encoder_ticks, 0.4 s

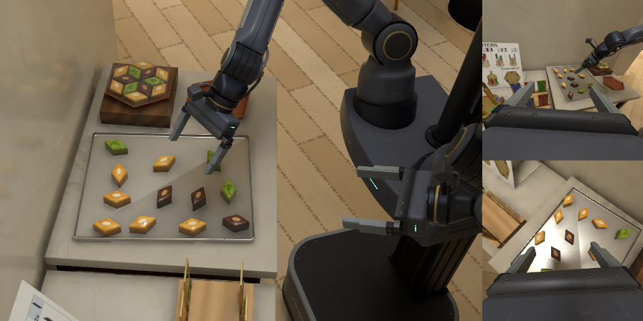R joints 10 46 39 97 101 -40 45, 585 -55 155, 51 18 -84, 41 -91 6, 110. L joints 44 -12 -1 135 72 63 48, 368 258 305, 76 -57 -29, -59 -80 2, 110. Torso joints 535. Base. Camera 806 818 1104, -25 -63 -73, -95 30 6
2162,2568,2494,3157,3193,1589,2560,110,2545,1912,2033,3581,2868,2767,2599,110,535,0,0,2048

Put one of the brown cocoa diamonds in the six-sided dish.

2170,2655,2549,3112,3188,1508,2575,110,2546,1912,2032,3581,2868,2767,2598,110,534,0,0,2048
